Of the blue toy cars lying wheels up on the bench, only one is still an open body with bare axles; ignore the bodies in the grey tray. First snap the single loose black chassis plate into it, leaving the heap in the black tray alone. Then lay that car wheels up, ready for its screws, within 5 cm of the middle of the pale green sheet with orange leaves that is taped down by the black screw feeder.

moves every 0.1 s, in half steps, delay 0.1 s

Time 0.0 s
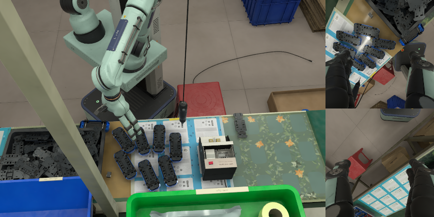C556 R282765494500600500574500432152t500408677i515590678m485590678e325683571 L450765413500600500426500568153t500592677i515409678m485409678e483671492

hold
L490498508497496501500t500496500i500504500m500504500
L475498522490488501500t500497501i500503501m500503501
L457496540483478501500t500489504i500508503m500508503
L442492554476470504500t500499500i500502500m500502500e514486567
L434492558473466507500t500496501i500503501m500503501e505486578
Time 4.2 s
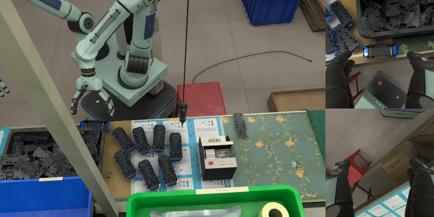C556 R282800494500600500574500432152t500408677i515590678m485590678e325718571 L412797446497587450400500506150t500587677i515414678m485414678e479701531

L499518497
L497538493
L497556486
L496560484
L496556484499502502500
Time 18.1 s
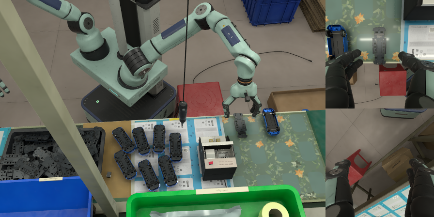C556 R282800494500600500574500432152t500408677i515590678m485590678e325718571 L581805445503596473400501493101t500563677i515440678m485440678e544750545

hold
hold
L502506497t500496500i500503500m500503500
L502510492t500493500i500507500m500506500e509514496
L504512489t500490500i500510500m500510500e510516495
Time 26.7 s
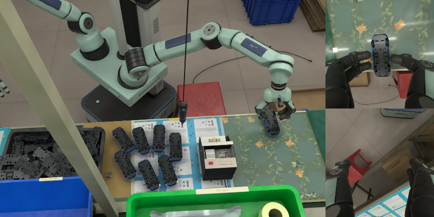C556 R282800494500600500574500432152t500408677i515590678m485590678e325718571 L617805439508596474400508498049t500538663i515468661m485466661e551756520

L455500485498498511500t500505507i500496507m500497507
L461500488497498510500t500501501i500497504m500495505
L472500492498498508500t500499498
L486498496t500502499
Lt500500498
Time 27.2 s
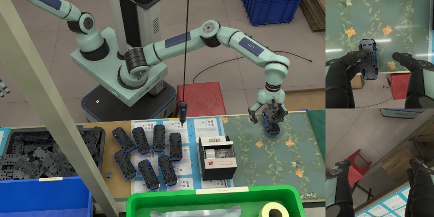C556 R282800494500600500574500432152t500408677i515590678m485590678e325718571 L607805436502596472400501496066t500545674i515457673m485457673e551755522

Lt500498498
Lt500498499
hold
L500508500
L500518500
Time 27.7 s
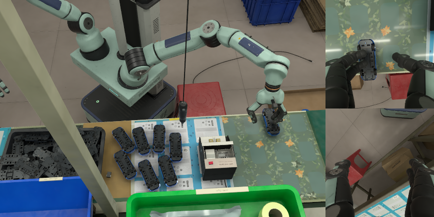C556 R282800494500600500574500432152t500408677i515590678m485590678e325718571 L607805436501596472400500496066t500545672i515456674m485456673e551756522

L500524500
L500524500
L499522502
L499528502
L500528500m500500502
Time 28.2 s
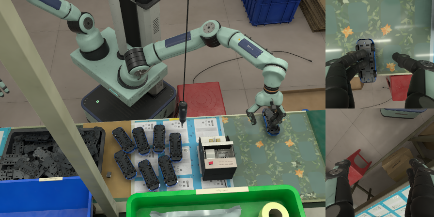C556 R282800494500600500574500432152t500408677i515590678m485590678e325718571 L607808436502596472400501496066t500545672i515456674m485457672e551757524

Lm500499504
L499526502
Lm500499505
Lm500499505
L500522500m500499506
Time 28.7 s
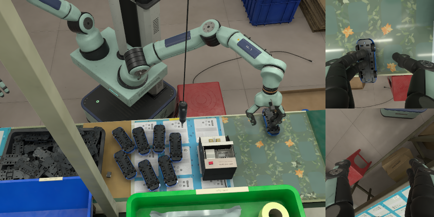C556 R282801494500600500574500432152t500408677i515590678m485590678e325718571 L607809436505596473400504497066t500545672i515456674m485457671e551756524

L500510500m500498506
L503496502
L520492510
L541494518m500496502
L551508519m500497500
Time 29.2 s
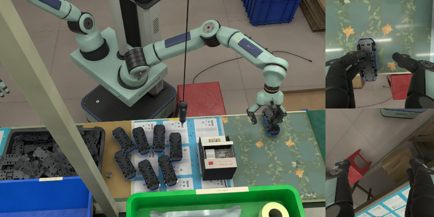C556 R282800494500600500574500432152t500408677i515590678m485590678e325718571 L610807437502596473400501496066t500545672i515456674m485456677e551756521

L549526516m500499498
L531540507m500500497
L511542497m500501497
L500534496
L499524497
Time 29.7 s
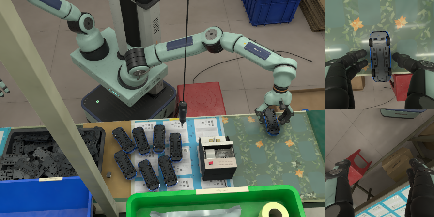C556 R282800494500600500574500432152t500408677i515590678m485590678e325718571 L618814439501596472400499496067t500545672i515456674m485456674e553762518

hold
Lm500500501
L500504500
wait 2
Lt500496495i500504495m500503495
Lt500495492i500505492m500505492
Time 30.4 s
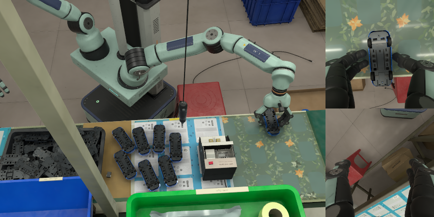C556 R282800494500600500574500432152t500408677i515590678m485590678e325718571 L618816439502596473400501496066t500545672i515456674m485457673e554763519

Li500505492
Lt500497495i500504493m500504493
Lt500501503i500504494m500504494
L500500500t500504505i500505495m500505495
Lt500500503i500500501m500500501
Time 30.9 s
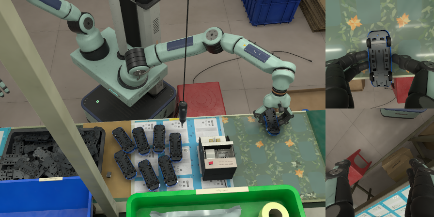C556 R282800494500600500574500432152t500408677i515590678m485590678e325718571 L618817439501596472400500496054t500540665i515464663m485464663e554763519

Lt500495500i500502502m500501502
Lt500490498i500504501m500504501
Lt500491498i500506499m500506499
Lt500492497i500507496m500507496
Lt500491495
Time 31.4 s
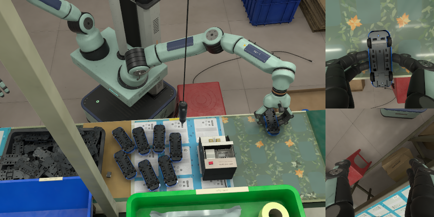C556 R282800494500600500574500432152t500408677i515590678m485590678e325718571 L618817439501596472400500496051t500539668i515465663m485466663e554763519

L500494500m500506496
L500484500
L498476492500498500500m500505498
L498470480500492500500e497494475
L497474458503484499500
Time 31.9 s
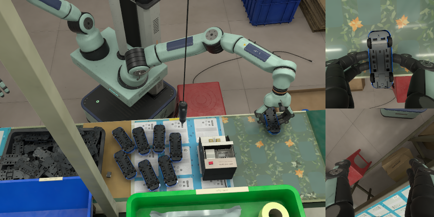C556 R282800494500600500574500432152t500408677i515590678m485590678e325718571 L618814438501596472400500495050t500539666i515466661m485467660e553762518

L495484434503476499500
L493494414501468498500
L493502403500464500500
L493506403500464500500
L495510411499468497500
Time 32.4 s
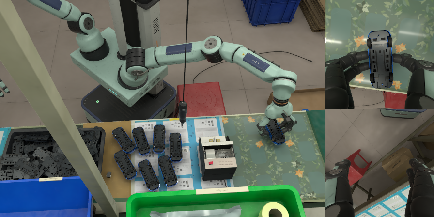C556 R282800494500600500574500432152t500408677i515590678m485590678e325718571 L617811421507596474404499472050t500539665i515466661m485467661e551762501

L500516434499476497500
L506524459499486497500
L508526479499492497500
L506520490
L502510497
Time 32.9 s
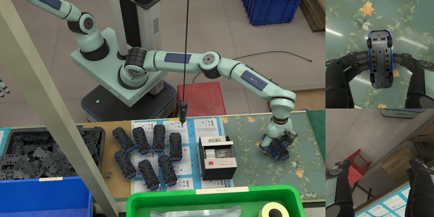C556 R282800494500600500574500432152t500408677i515590678m485590678e325718571 L617816405513596476411500455050t500539666i515466661m485467661e548767485

L501504498
hold
hold
hold
L499496502t500495498i500503499m500503499
L499492502t500499500i500501500m500501500
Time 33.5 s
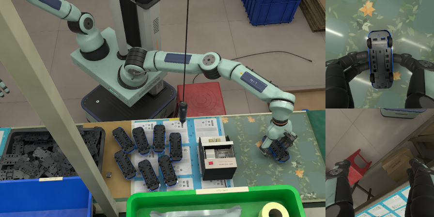C556 R282800494500600500574500432152t500408677i515590678m485590678e325718571 L617818405513596476411501454050t500539665i515466661m485467660e548768485

L498486503t500501501i500500501m500499500
L498480503i500499502
L497474505t500500501i500499503m500499500
L496464507t500500502i500499503m500499501
L492446514t500507507i500497507m500498505
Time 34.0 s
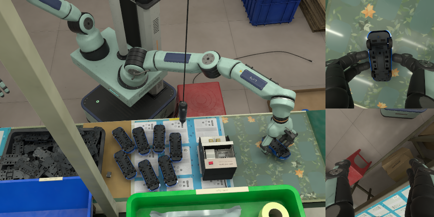C556 R282800494500600500574500432152t500408677i515590678m485590678e325718571 L617812406513596476411501454055t500541668i515464664m485465661e547765485

L485430521t500507508i500496510m500494512
L472416539t500506508i500494511m500493514
L461410553t500501504
L457412560i500494505m500496506
L460424555m500497503e488448565
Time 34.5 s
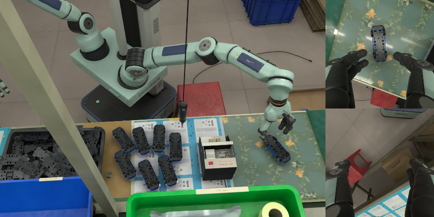C556 R282800494500600500574500432152t500408677i515590678m485590678e325718571 L609791416514596476411501454070t500548677i515456677m485456676e544750498

L467442543t500499499
L476458532t500500499
L484476518
hold
hold
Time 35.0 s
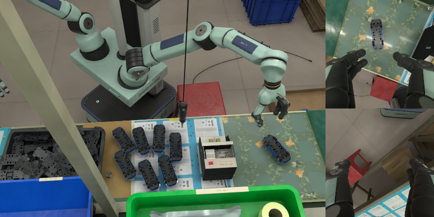C556 R282800494500600500574500432152t500408677i515590678m485590678e325718571 L604781424514596476411501454072t500548676i515453678m485453678e542744506

hold
hold
hold
hold
hold
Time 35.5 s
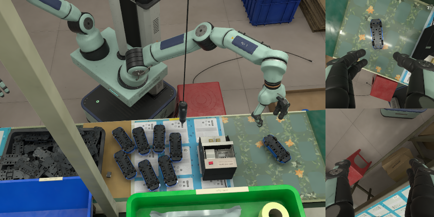C556 R282800494500600500574500432152t500408677i515590678m485590678e325718571 L604781423513596476411501455072t500548676i515453678m485453678e542744506

hold
hold
hold
hold
hold
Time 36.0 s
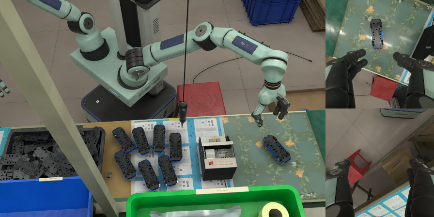C556 R282800494500600500574500432152t500408677i515590678m485590678e325718571 L604781423513596476411501455072t500548676i515453678m485453678e542744506

done
